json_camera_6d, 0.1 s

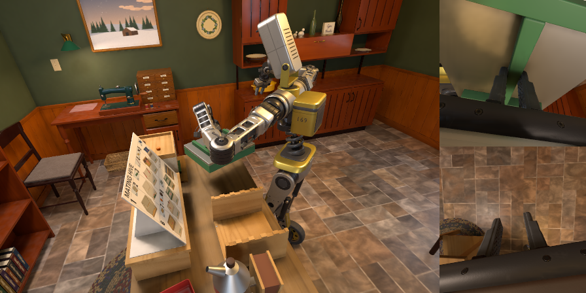R 282 -385 1702, -13 61 78, 90 -26 35, 34. L -9 -26 1193, 36 66 66, -60 -38 70, 18. Base. Camera 826, -5 -86 -51
{"right": {"position": [0.282, -0.385, 1.702], "rotation": [-0.417, -0.750, 0.514, 0.900, -0.260, 0.351], "gripper": 0.034}, "left": {"position": [-0.009, -0.026, 1.193], "rotation": [-0.715, 0.648, -0.262, -0.601, -0.377, 0.705], "gripper": 0.018}, "base": [0.000, 0.000, 0.000]}

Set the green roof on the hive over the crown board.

{"right": {"position": [0.282, -0.385, 1.703], "rotation": [-0.417, -0.750, 0.514, 0.900, -0.260, 0.351], "gripper": 0.034}, "left": {"position": [-0.028, -0.068, 1.210], "rotation": [-0.640, 0.693, -0.331, -0.694, -0.337, 0.636], "gripper": 0.000}, "base": [0.000, 0.000, 0.000]}
